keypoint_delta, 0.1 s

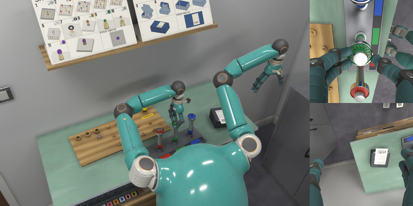R 568 970 1204, 0 100 0, -97 0 -26, 126, tips 0 -75 146, 12 74 147, -12 74 147. L 109 1181 1166, 1 100 0, 49 -1 -87, 30, tips 0 24 145, 12 -23 147, -12 -23 146. Base. Camera 1376, -1 67 74, 100 1 0

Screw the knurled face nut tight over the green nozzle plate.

L500499501520501513479501488t500500500i500500500m500500500 B500500500
